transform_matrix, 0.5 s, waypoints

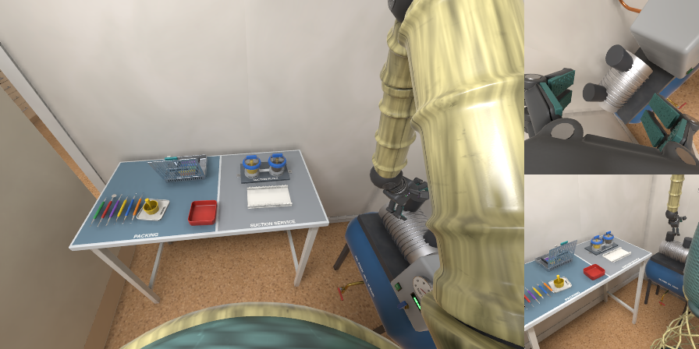R 619 -530 162, 9 -73 -68, -42 59 -69, 112. Camera 133 1 754, 73 2 -69, 2 -100 0
matrix: -0.905 -0.415 0.090 0.619 -0.344 0.592 -0.729 -0.530 0.250 -0.691 -0.679 0.162; gripper: 0.112

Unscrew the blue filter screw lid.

matrix: -0.895 0.405 0.187 0.716 0.280 0.837 -0.469 -0.408 -0.346 -0.368 -0.863 0.192
